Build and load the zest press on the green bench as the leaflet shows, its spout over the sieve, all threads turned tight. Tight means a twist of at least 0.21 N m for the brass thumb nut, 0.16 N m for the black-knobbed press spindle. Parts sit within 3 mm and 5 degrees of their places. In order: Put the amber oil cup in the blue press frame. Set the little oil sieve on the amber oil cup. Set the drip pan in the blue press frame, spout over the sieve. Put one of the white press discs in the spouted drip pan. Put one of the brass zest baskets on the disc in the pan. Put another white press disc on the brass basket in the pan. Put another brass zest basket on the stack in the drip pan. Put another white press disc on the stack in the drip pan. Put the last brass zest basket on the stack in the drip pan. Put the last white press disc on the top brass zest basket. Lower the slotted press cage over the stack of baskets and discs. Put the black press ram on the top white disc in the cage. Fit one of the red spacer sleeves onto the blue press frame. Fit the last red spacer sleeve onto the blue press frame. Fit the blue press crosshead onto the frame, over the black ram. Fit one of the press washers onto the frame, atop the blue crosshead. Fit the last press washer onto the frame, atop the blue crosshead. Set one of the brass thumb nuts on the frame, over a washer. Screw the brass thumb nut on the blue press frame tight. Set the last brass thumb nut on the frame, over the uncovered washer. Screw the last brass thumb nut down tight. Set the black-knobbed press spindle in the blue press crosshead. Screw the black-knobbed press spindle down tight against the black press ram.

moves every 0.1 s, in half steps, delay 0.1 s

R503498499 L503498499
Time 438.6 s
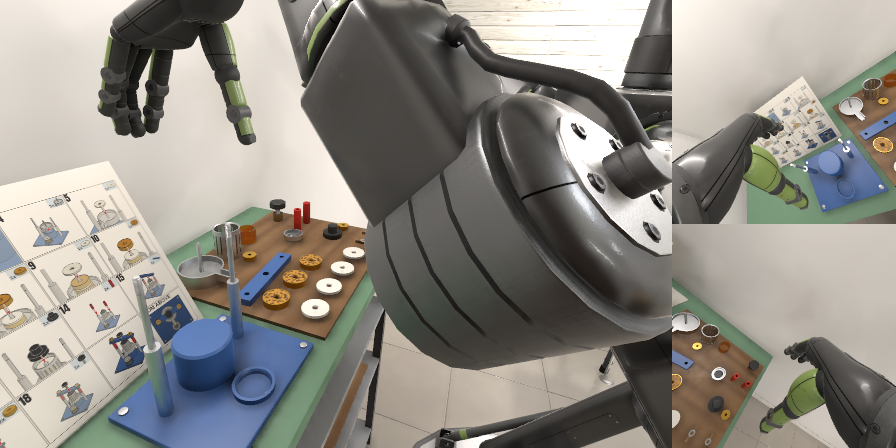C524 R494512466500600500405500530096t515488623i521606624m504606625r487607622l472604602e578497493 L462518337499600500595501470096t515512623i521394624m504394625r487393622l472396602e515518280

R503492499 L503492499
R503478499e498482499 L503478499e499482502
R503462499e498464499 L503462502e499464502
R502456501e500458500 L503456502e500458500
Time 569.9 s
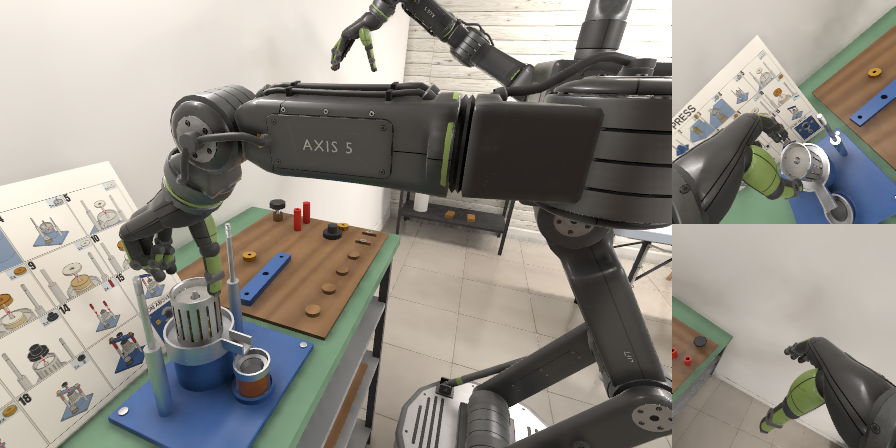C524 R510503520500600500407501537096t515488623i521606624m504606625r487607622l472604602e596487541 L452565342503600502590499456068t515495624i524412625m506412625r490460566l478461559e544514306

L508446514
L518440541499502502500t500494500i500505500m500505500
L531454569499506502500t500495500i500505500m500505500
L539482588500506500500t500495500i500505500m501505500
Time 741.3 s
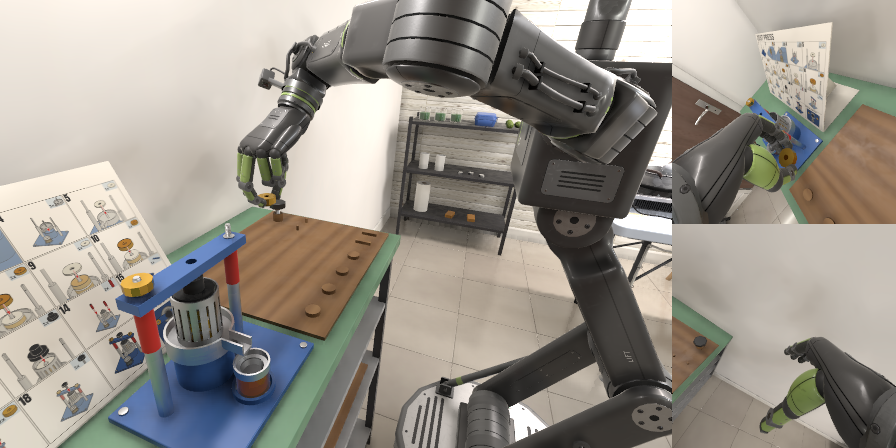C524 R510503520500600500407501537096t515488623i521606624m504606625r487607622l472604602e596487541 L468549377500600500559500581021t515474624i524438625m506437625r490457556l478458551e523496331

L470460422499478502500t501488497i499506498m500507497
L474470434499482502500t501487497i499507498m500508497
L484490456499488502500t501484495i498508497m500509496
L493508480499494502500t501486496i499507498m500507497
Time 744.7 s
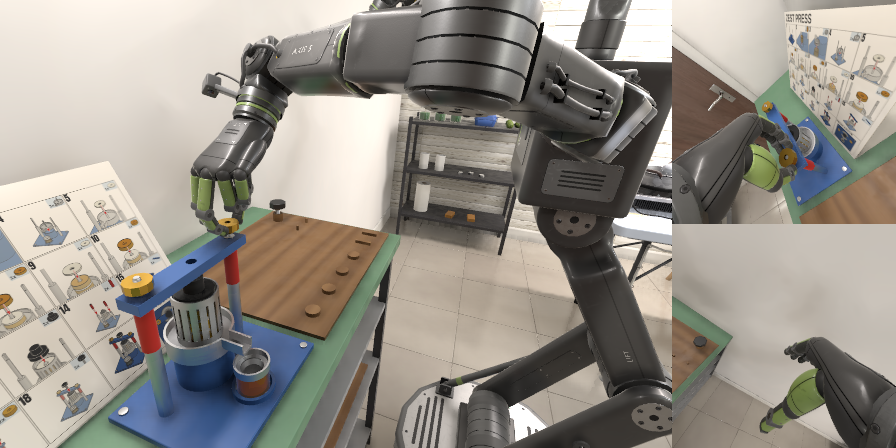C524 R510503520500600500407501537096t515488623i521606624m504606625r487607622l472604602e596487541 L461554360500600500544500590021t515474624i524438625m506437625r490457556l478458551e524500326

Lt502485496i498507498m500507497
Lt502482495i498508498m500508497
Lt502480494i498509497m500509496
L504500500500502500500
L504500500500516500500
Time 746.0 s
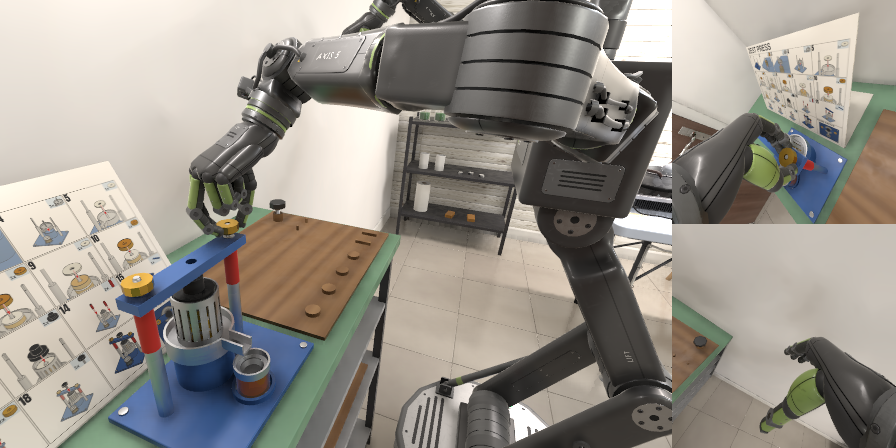C524 R510503520500600500407500537096t515488623i521606624m504606625r487607622l472604602e596487541 L461554360500600500578500563021t517473624i523437625m507437625r490457556l478458551e531503317

hold
Lt500486496i499507498m499507498
Lt500495499i500502499m500502499
Lt500501500i500499500m500499500
Lt500503500i500497500m501497500
Lt500505500i500495500m500495500
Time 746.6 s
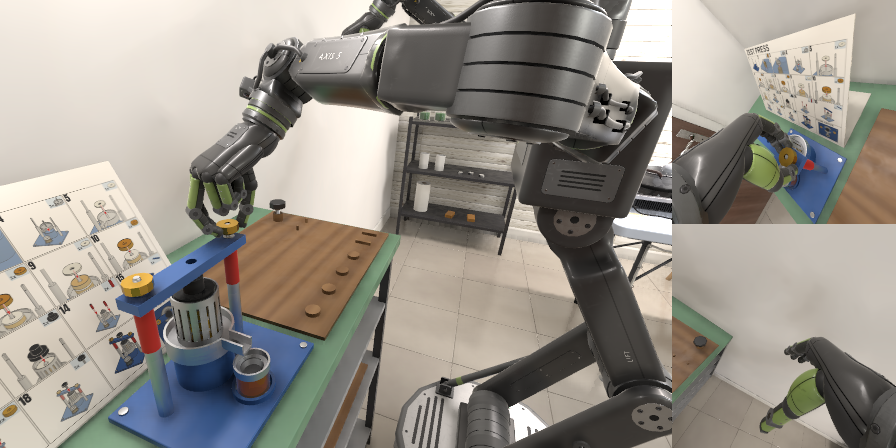C524 R510503520500600500407501537096t515488623i521606624m504606625r487607622l472604602e596487541 L461554360500600500578500562025t516475624i524435625m507435625r490457556l478458551e531503317

L502500501t499506500i500492500m500492500r500502504l500501504
Lt499503500m500494500l500501503
Lt499500500i500497500r500502507l501502506
Lr500501504l500500503
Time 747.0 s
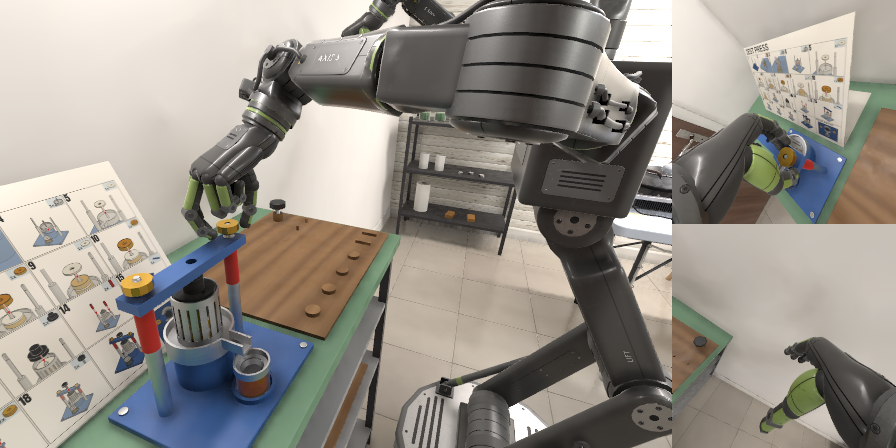C524 R510503520500600500407501537096t515488623i521606624m504606625r487607622l472604602e596487541 L461555360500600500578500562037t516480624i524428625m507428625r490459559l478459554e531504317

Lr500500504l500500503
Lr500500502l500500502
Lr500500502
Lr500500502
L501498498l500500501
L495496492r500501501
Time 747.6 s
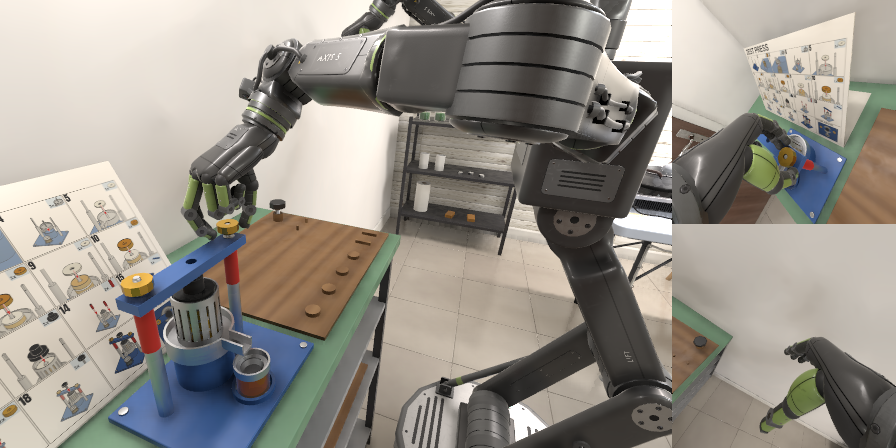C524 R510503520500600500407500537096t515488623i521606624m504606625r487607622l472604602e596487541 L461555360500600500578500562036t515479624i524428625m507428625r490459565l478460558e531504317

L492494486
L499496483l501501501
L504498477t499497500e510498492
L504498474t498494500
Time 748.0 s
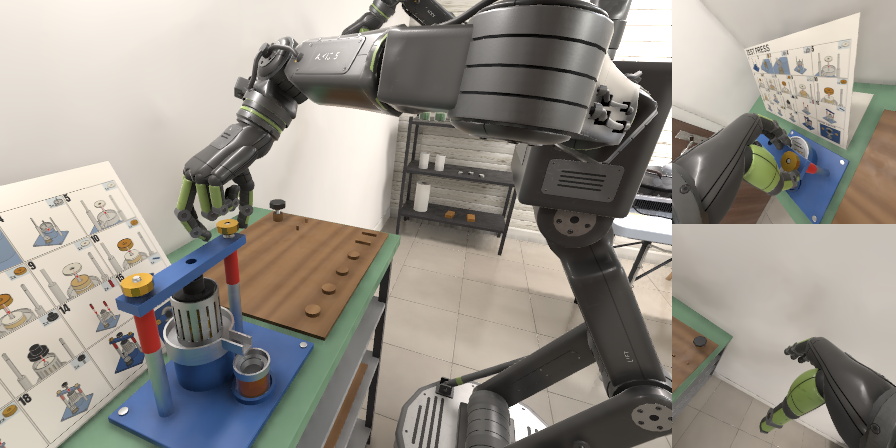C524 R510503520500600500407501537096t515488623i521606624m504606625r487607622l472604602e596487541 L460554357500600500578500562041t516484624i524428625m507428625r490460566l479461559e533504316

L496498475500500500500t498493500
L489498479t499492499
L482498487t500491499
L479498497t502491499
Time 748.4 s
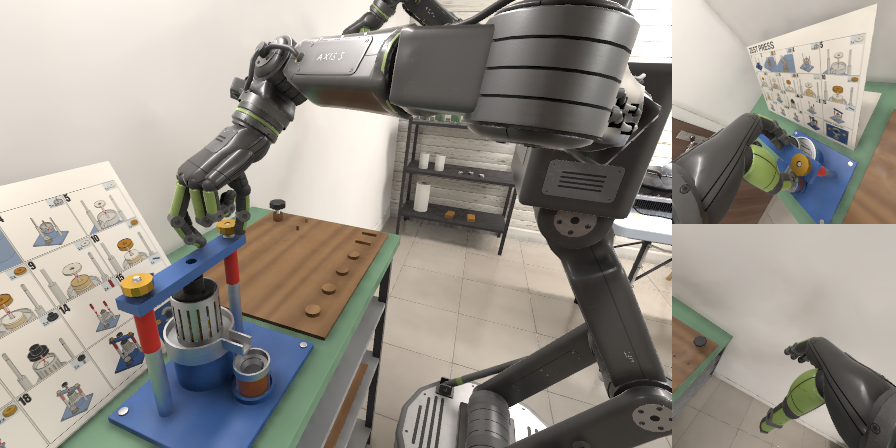C524 R510503520500600500407500537096t515488623i521606624m504606625r487607622l472604602e596487541 L459554353500600500578500562040t513483625i524428625m507428625r490460566l479461560e534504315

L478498506t504492499
L481496517t506494500
L486496524t508497500
L492498530t509502501
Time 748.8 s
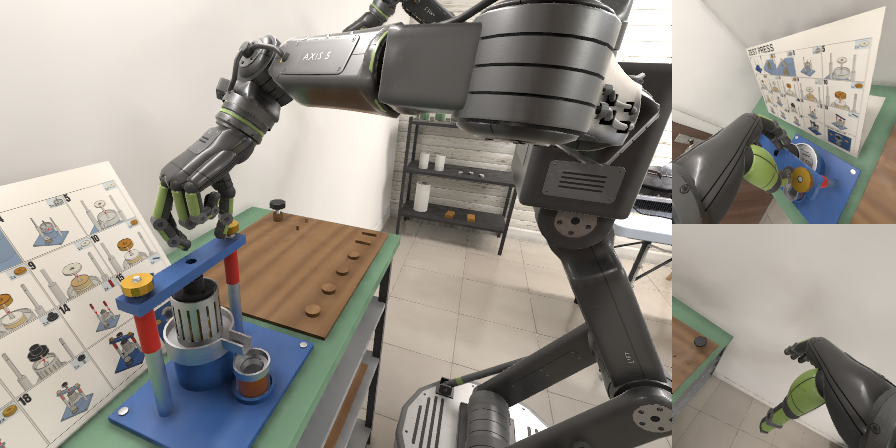C524 R509503520500600500407500536096t515488623i521606624m504606625r487607622l472604602e596487541 L454554353500600500578500563028t510470623i524428625m507428625r490460566l479461560e531503318

L500498532t508506501
L512498528t506510502
L520500521t503512502
L525500513t500512502
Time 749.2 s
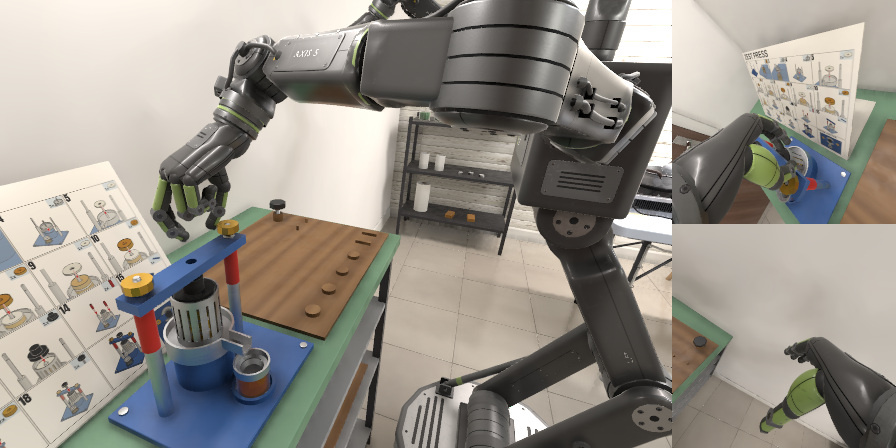C524 R509503520501600500407501537096t515488623i521606624m504606625r487607622l472604602e596487541 L453554358500600500578500562027t519469623i524428625m507428625r490460566l479461560e529502320

L526500504t497512502
L525498496t495508501
L523498488t494504500
L517498482t494501500
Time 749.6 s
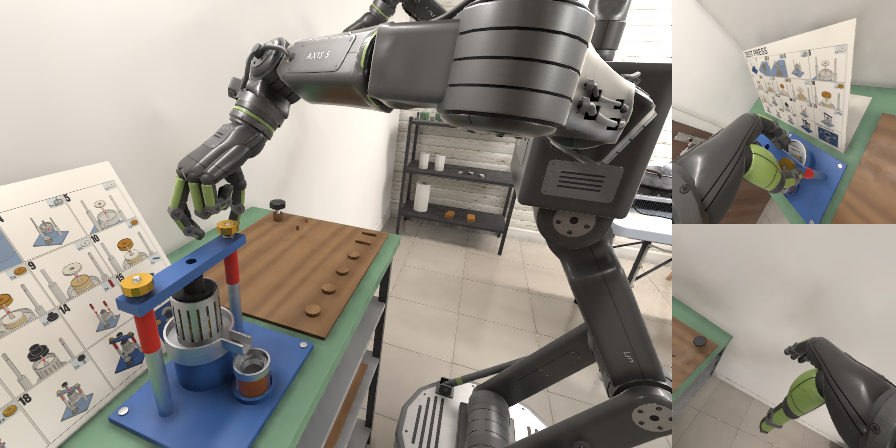C524 R510503520500600500407500537096t515488623i521606624m504606625r487607622l472604602e596487541 L458554359500600500578500562041t519484625i524428625m507428625r490460566l479461560e531503317

L512498479t495498500
L504498477t496496500
L498496480t498495499
L490496485t501495499
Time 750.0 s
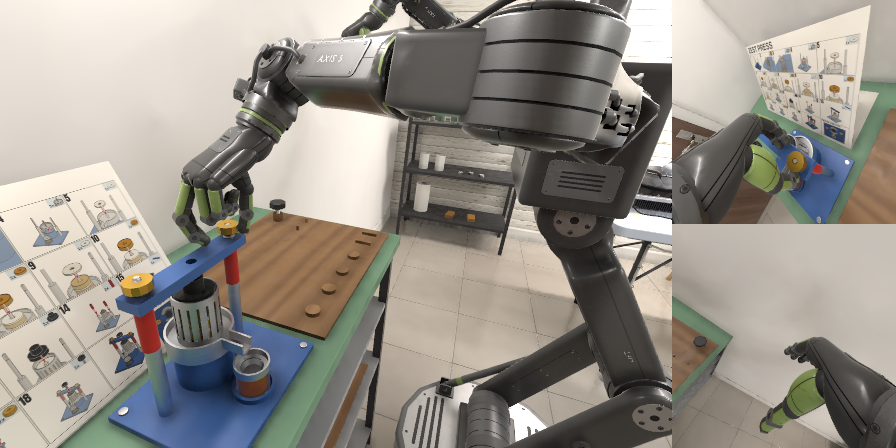C524 R510503520500600500407500537096t515488623i521606624m504606625r487607622l472604602e596487541 L460555354500600500578500562041t513484625i524428625m507428625r490460566l479461560e534505315

L484498491t502495499e493494508
L479498499t503496499e491488511
L478496506t504494500
L479498516t507493500
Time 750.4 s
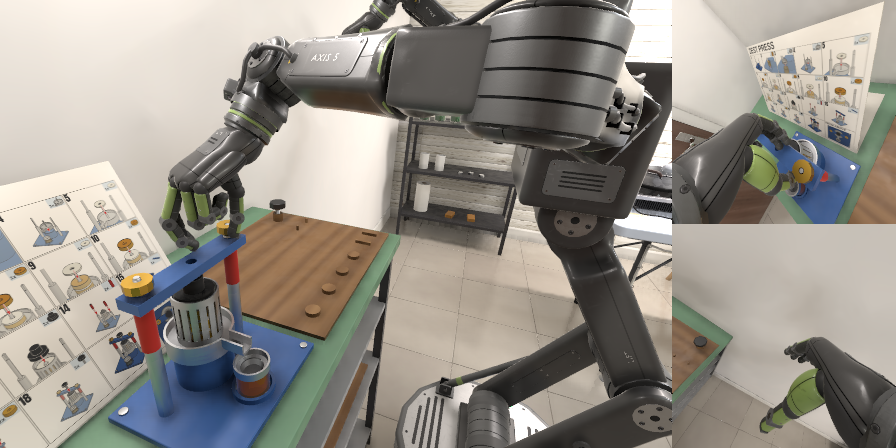C524 R510503520500600500407500536096t515488623i521606624m504606625r487607622l472604602e596487541 L456555352501600500578500562039t509482624i524428625m507428625r490460566l479461560e532503316

L484498523t510494500
L492498530t512498501
L499500534t512503501
L509500531t510509502
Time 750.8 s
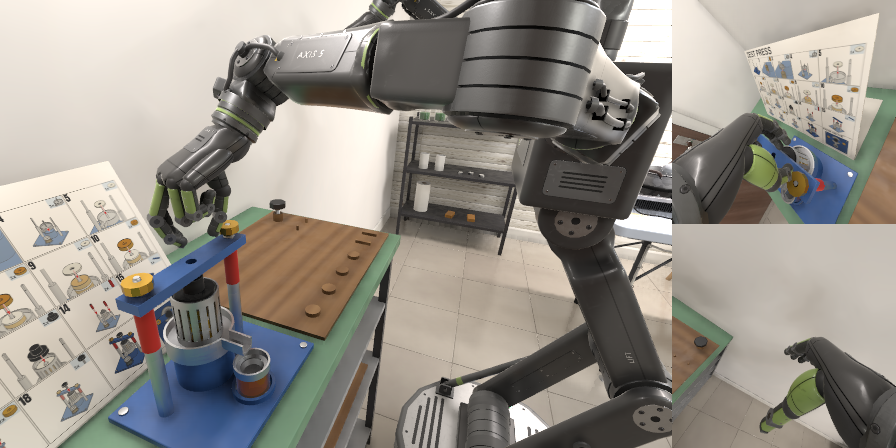C524 R509503519501600500407501536096t515488623i521606624m504606625r487607622l472604602e596487541 L453554354500600500578500562025t512468622i524428625m507428625r490460566l479461560e530503319

L519500523t505512502
L525498513t501512502
L527498502t496505501
L524498495t494501500
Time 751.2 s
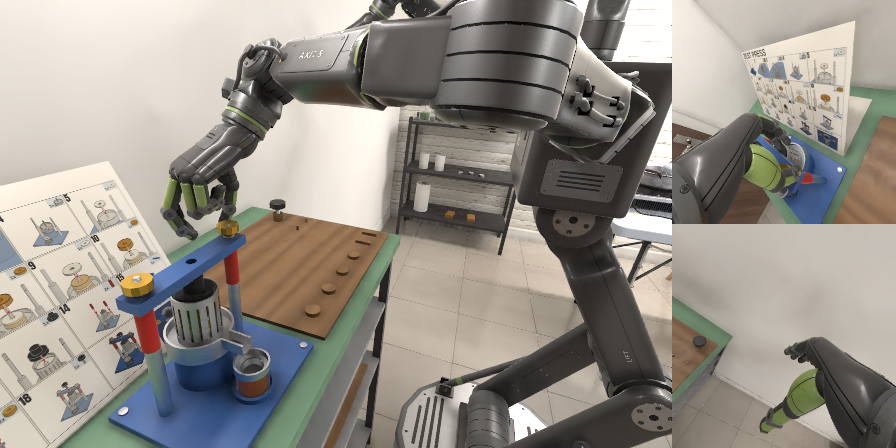C524 R510503521500600500407501537096t515488623i521606624m504606625r487607622l472604602e596487541 L455555360500600500578500562036t522479624i524428625m507428625r490460566l479461560e529502320

L521498489t493499499
L517498482t493498499
L513498478t492496499
L505498473
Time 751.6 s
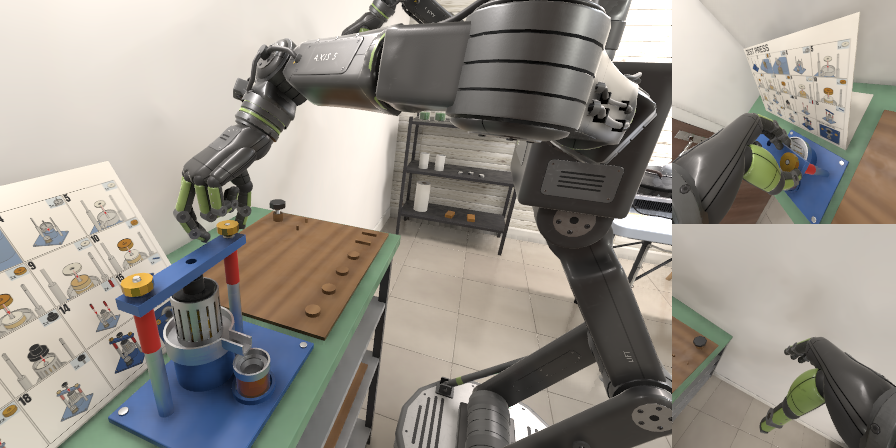C524 R510503520500600500407501537096t515488623i521606624m504606625r487607622l472604602e596487541 L460555357500600500578500562040t517483624i524428625m507428625r490460566l479461560e533504316

L496496475t496494499
L488498481t499493500
L483498490
L480498498t502496500
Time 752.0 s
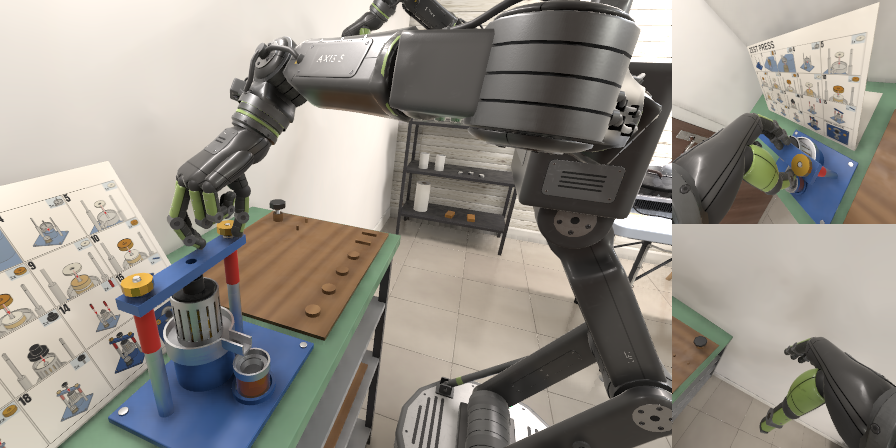C524 R510503520500600500407500536096t515488623i521606624m504606625r487607622l472604602e596487541 L459555353500600500578500563036t511479624i524428625m507428625r490460566l479461560e534505315

L480496507t504497500
L485498514t504499500
L488498521t507500501
L493498528t509503501e482486522
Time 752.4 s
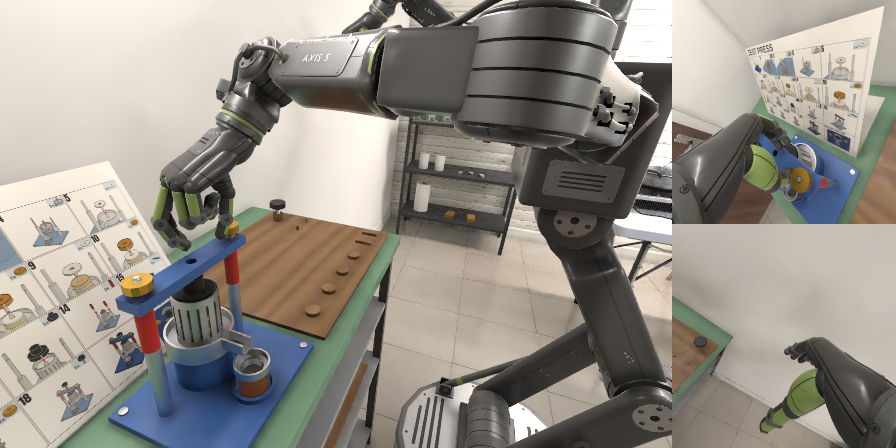C524 R509503520500600500407500536096t515488623i521606624m504606625r487607622l472604602e596487541 L454555353500600500578500562030t508473623i524428625m507428625r490460566l479461560e531504318

L500498532t510507501
L510498529t509511502
L519500523t505514502
L525500513t500514502
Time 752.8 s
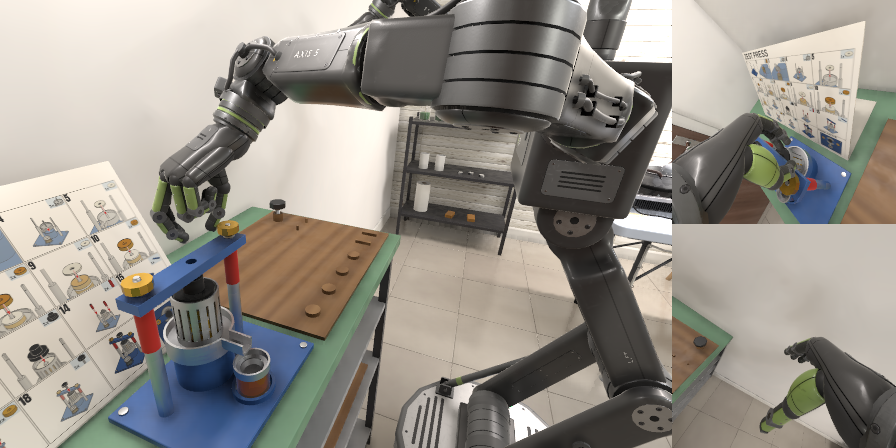C524 R509503520501600500407501537096t515488623i521606624m504606625r487607622l472604602e596487541 L453554358500600500578500562027t519470623i524428625m507428625r490460566l479461560e529502320

L528500503t497512501
L526498495t497506501
L522498490t496503500
L521498496t496496500
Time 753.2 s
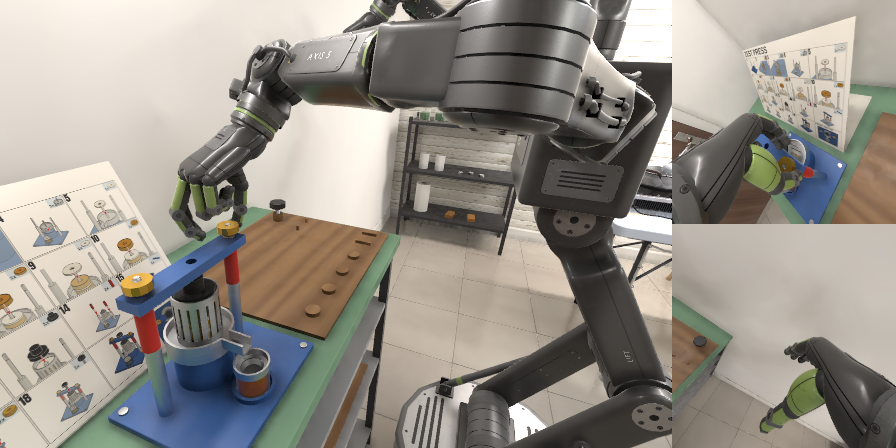C524 R510503520500600500407500537096t515488623i521606624m504606625r487607622l472604602e596487541 L458555359500600500578500562042t519485625i524428625m507428625r490460566l479461560e530503318

L522498506t497494499
L518498508
L511498509
Lt500498500
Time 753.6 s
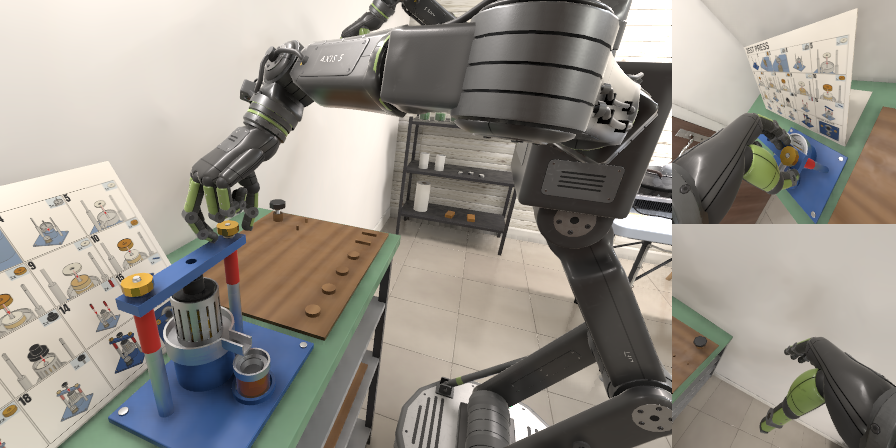C524 R510503520500600500407501537096t515488623i521606624m504606625r487607622l472604602e596487541 L462555359500600500578500562037t515480624i524428625m507428625r490460566l479461560e532503317

Lt500499500
hold
hold
L492496493
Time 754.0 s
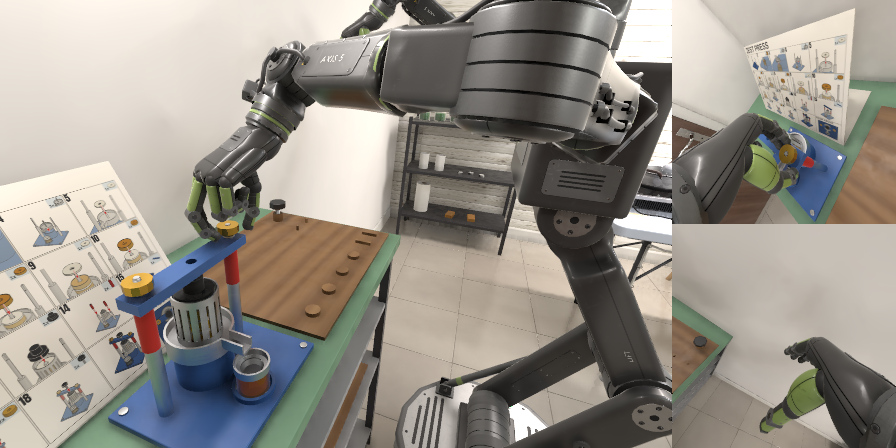C524 R510503520500600500407501537096t515488623i521606624m504606625r487607622l472604602e596487541 L462555360500600500578500562036t515479624i524428625m507428625r490460566l479461560e532503317

L483494485
L490496482
L502498480
L503498476t500495500
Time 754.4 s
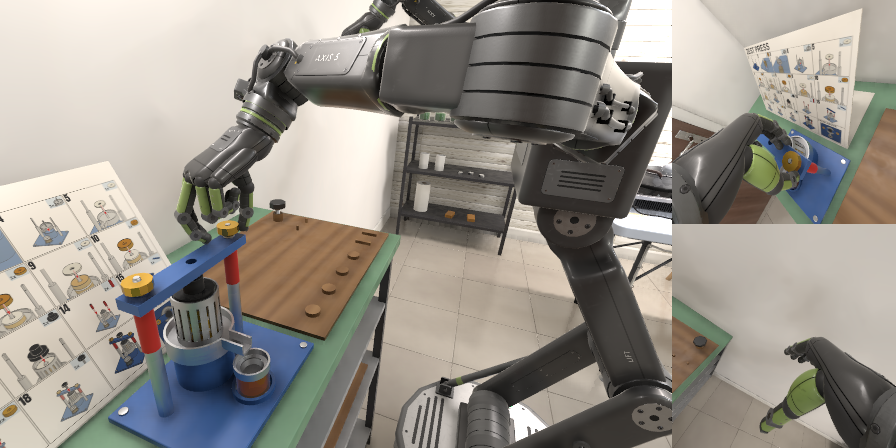C524 R510503520500600500407501537096t515488623i521606624m504606625r487607622l472604602e596487541 L460555357501600500578500562040t515483625i524428625m507428625r490460566l479461560e533504316

L498496476
L489498479t501493499
L482498487t501492499
L480498498t502491499
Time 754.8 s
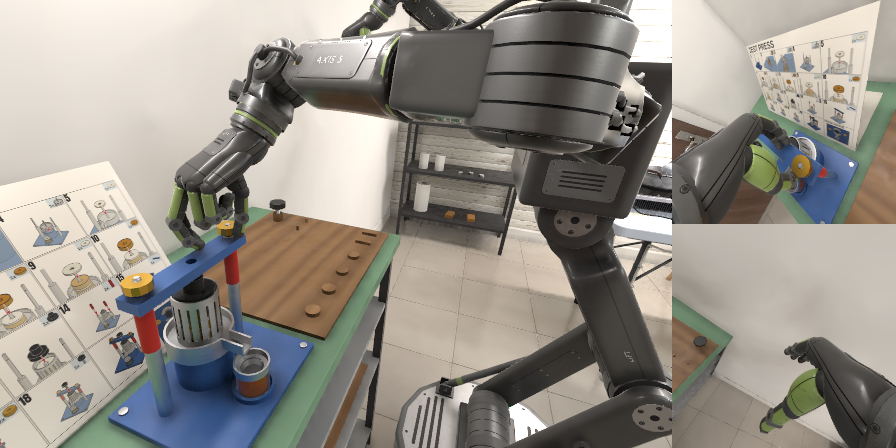C524 R510503520500600500407500537096t515488623i521606624m504606625r487607622l472604602e596487541 L458555352501600500578500562039t513482625i524428625m507428625r490460566l479461560e534505315

L478498506t504492499
L479498516
L484498523t508496500e482484522
L492498530t509501501e482486522
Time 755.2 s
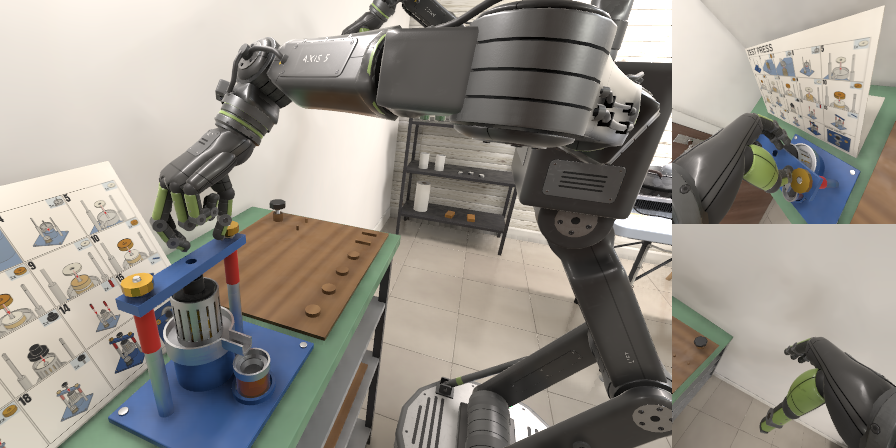C524 R509503519500600500407500536096t515488623i521606624m504606625r487607622l472604602e596487541 L453555353500600500578500562027t511470622i524428625m507428625r490460566l479461560e531503318

L501498533t509506502
L510500529t507510502
L519500523t504513502
L525498513t500513502
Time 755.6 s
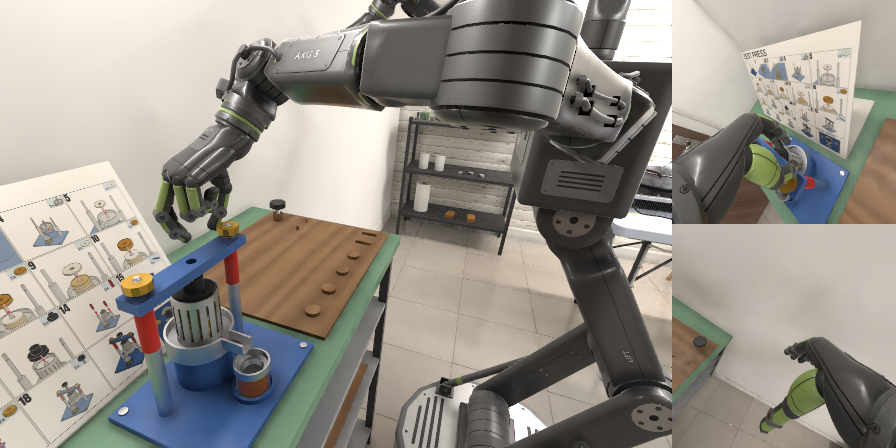C524 R509503520501600500407501537096t515488623i521606624m504606625r487607622l472604602e596487541 L453555359500600500578500562028t521471623i524428625m507428625r490460566l479461560e529502320

L527498502t497511502
L525498494t496506501
L523498488t494503500
L517498482t494500500
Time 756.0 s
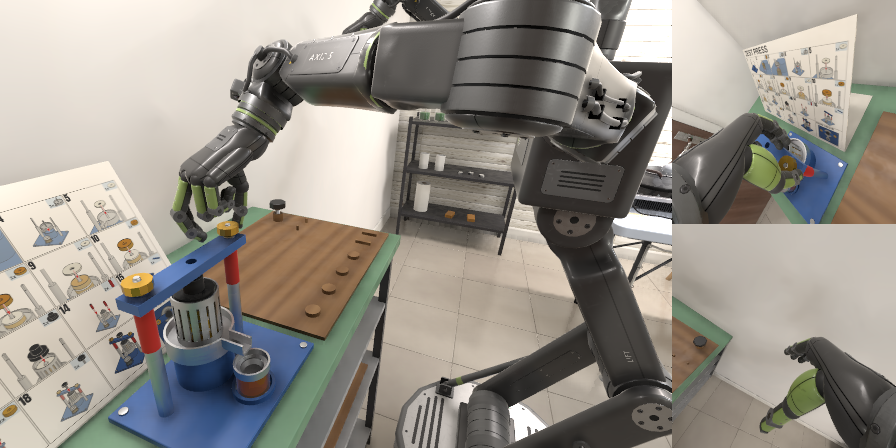C524 R510503520500600500407500537096t515488623i521606624m504606625r487607622l472604602e596487541 L459555358500600500578500563042t519484625i524428625m507428625r490460566l479461560e531503317

L511498481t495498499
L503498479t496496499
L498498480t498496499
L490498482t499494500
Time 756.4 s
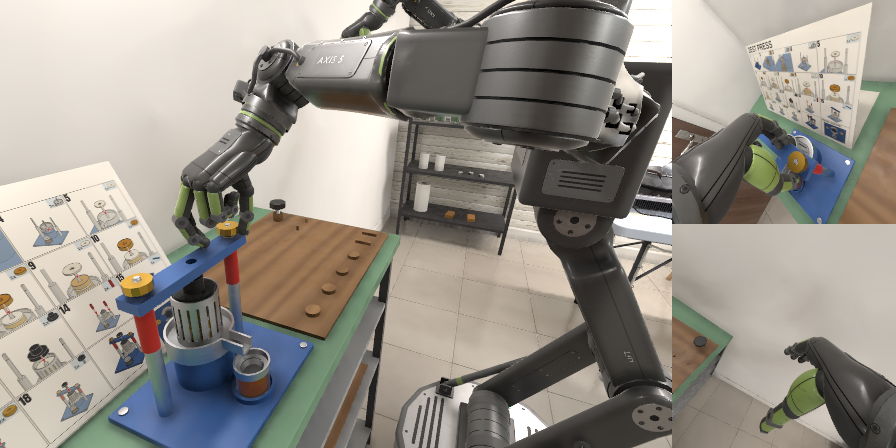C524 R510503520500600500407500537096t515488623i521606624m504606625r487607622l472604602e596487541 L460555354500600500578500562041t513484624i524428625m507428625r490460566l479461560e533504315

L484498491t501495500
L482496499t502495500
L480496507t504494500
L480498514t506494500
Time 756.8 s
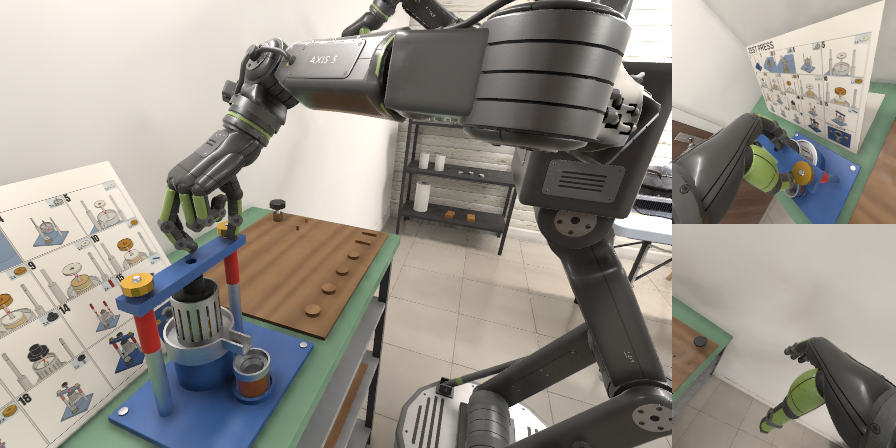C524 R510503520500600500407500536096t515488623i521606624m504606625r487607622l472604602e596487541 L456555352501600500578500562038t509481624i524428625m507428625r490460566l479461560e533504315

L484498523t509495500
L489498531t511498500
L499498534t512503501e487486518
L509500531t511509502
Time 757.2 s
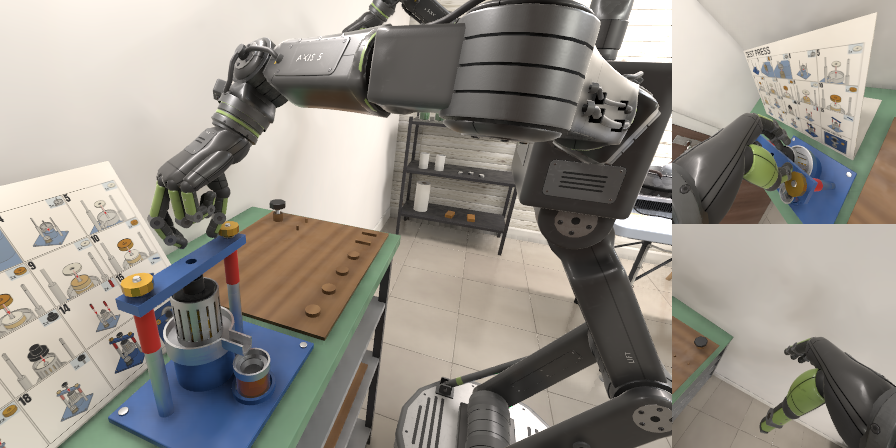C524 R509503520501600500407501536096t515488623i521606624m504606625r487607622l472604602e596487541 L452555356500600500578500562024t515467622i524428625m507428625r490460566l479461560e529502320

L520500526t507513503
L527500514t502513502
L527498502t498510501
L525498494t495502500
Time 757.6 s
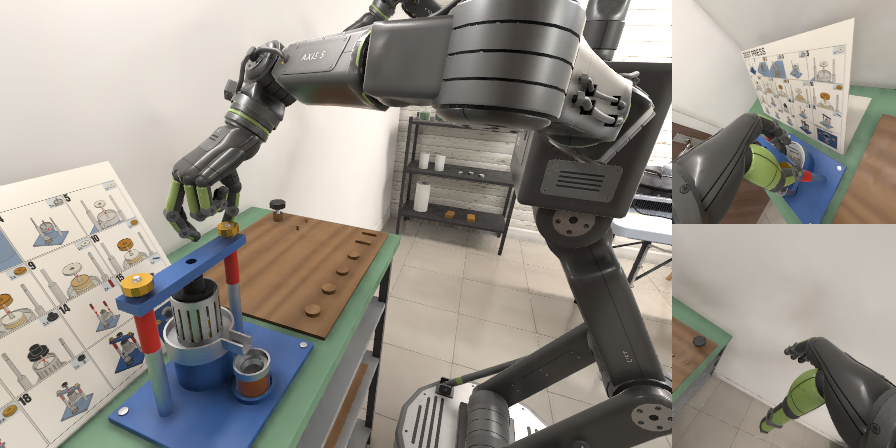C524 R510503520500600500407500537096t515488623i521606624m504606625r487607622l472604602e596487541 L456555360500600500578500562038t522480625i524428625m507428625r490460566l479461560e530502319

L523498488t493499500
L520498482t493497499
L518498478t493496499
L509498473t494495499
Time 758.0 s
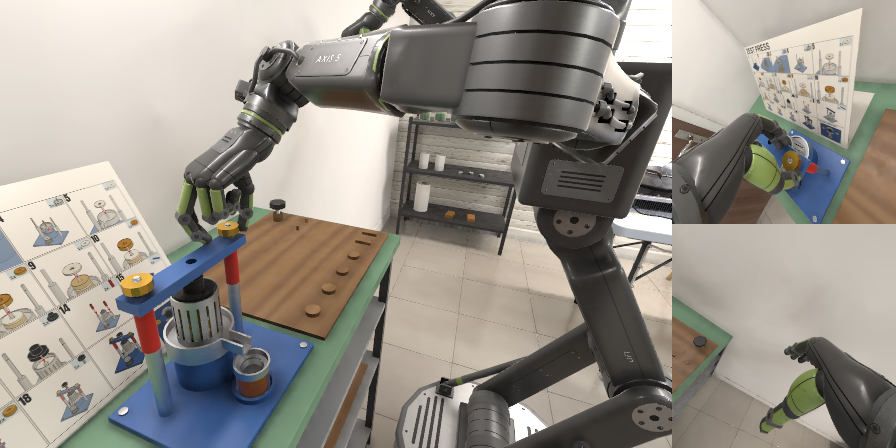C524 R510503520500600500407501537096t515488623i521606624m504606625r487607622l472604602e596487541 L460555357500600500578500562040t517483625i524428625m507428625r490460566l479461560e532503316

L497498473t497495499
L486498480t501499500
L479498488
L476498497
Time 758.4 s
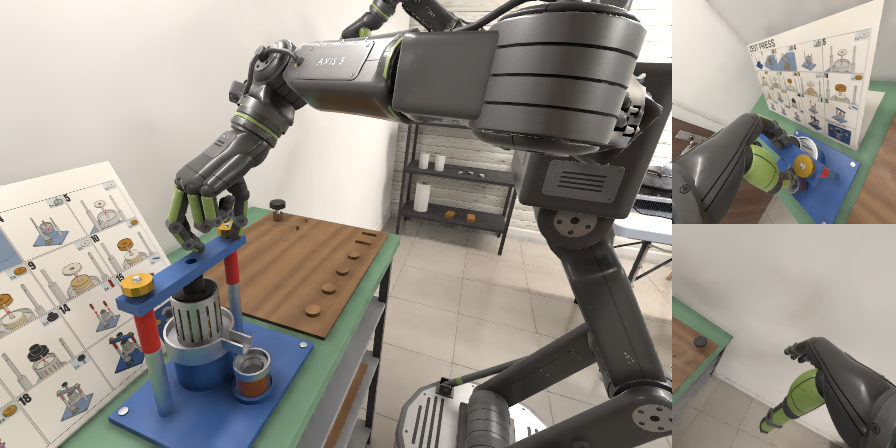C524 R510503520500600500407500537096t515488623i521606624m504606625r487607622l472604602e596487541 L458555351500600500578500563035t513478624i524428625m507428625r490460566l479461560e534505314

L477498507t502500500
L478496517
L482496527t506499501
L490496533t508502501
